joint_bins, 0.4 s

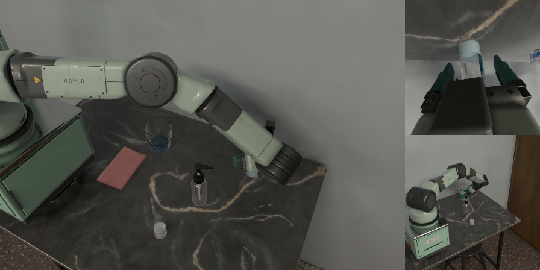R joints -31 84 -25 48 70 81 45, 501 329 53, -42 57 -71, -80 -60 0, 94. Camera 660 -285 742, -34 64 -69, 89 46 -1

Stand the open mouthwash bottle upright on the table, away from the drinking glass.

132 123 127 128 125 134 129 255
